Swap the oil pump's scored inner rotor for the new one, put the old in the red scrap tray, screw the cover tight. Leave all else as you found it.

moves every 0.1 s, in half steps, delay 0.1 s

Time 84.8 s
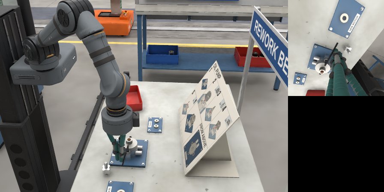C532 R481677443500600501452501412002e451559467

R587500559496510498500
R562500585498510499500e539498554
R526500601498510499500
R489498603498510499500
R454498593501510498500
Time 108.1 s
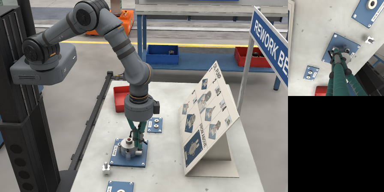C532 R496677463499600500456499410002e460561480

R503492504
R496478498
R496466503502500501530
R486466520505498509500
R474472536508496517500
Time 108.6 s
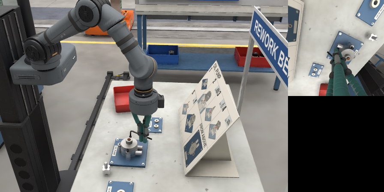C532 R499672465500600500455500411003e460558483

R470484539507496519500
R473496534507496514500
R483504521505498509500
R493506506
hold
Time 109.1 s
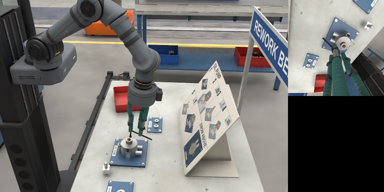C532 R493669474488599505458499409032e462556486

hold
hold
R500506500500504500500
R499514497501508498500
R499520497
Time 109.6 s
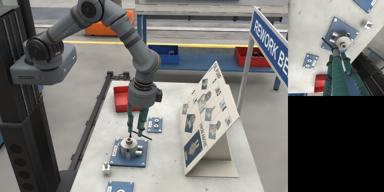C532 R492670474487599505456499410032e462557486

R498522499500502500468
R499514502
R502504501
hold
hold
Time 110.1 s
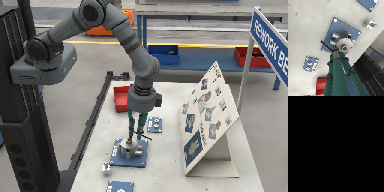C532 R492674474488599506454500411019e463559485

hold
hold
hold
R500500500499500497500
R497498501496500494500
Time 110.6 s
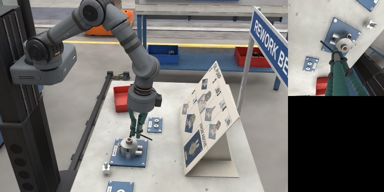C532 R492674474488599506454500411010e463559485

R497498501493500488500
R496496500492500485500
R496496503493496486500
R501498507499472493500
R504500511500446500500
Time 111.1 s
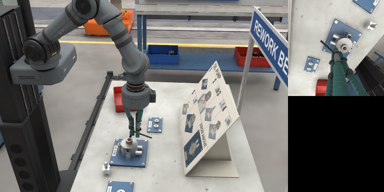C532 R492673474500600499455499411010e457554487

R505500513501436503500
R502500514500436500500
R500500513501436498500
R499500515502436501500e495504506
R498500514501436503500
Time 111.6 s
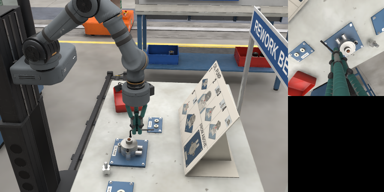C532 R493673478501600499511499401010e457553489

R496500514500440500500
R498500508500462500500
hold
hold
hold
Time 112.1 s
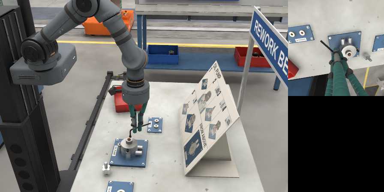C532 R492673480500600499551499414010e457554491

hold
R498498499502500496500
R498496499503500493500
R500494500
R499492502
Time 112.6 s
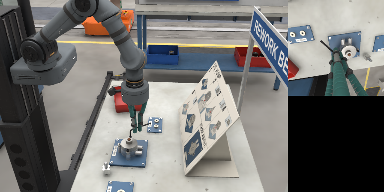C532 R492673480502600500550499414010e455553490

R500486500500500500500
R501476503500498500500
R507466512500494500500
R518462526500490500500
R541474553500482500500
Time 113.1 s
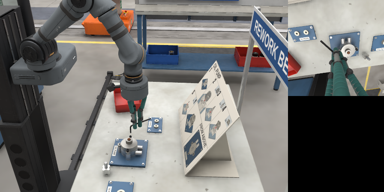C532 R493667481504600501552499415010e453549491

R560494579499476502500
R568508590499474502500
R566516589500474500500
R561528582501474498500
R553538571502476496500
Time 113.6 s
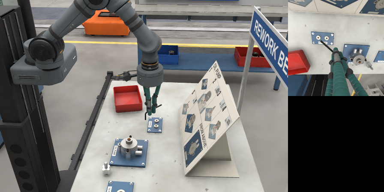C532 R508666502502600501569499428010e463552504

R540548552502480496500
R523550531501484498500
R511544514501488498500
R503536504501494498500
R500524500
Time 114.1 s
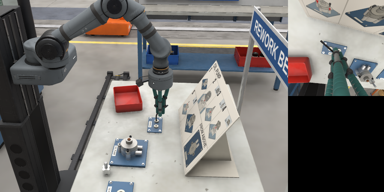C532 R517678514502600502581499441010e475562512

R501512498501498498500
R500506500
hold
R500502500
hold
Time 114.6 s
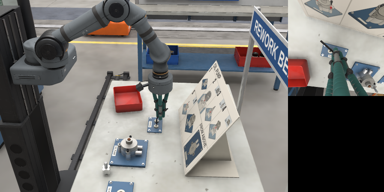C532 R517682514503600502582499443010e476564512

hold
hold
hold
R496504498
R495508497500502500500
R496510498
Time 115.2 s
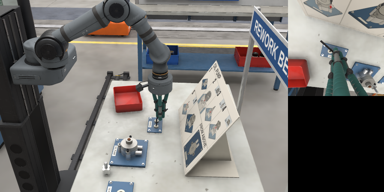C532 R517682514503600502582499443010e476564512

R500510500
R502510501
R500512500
R498508499
hold
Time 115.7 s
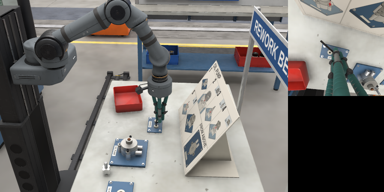C532 R517685514503600502581499442010e477566512

hold
R500502500500500500520
hold
hold
hold
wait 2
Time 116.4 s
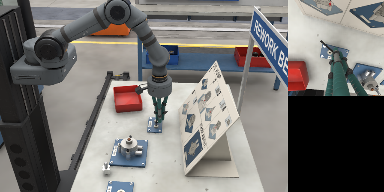C532 R517685514503600502582498442011e477566512

hold
hold
hold
hold
R500490500500500500510
R500472500
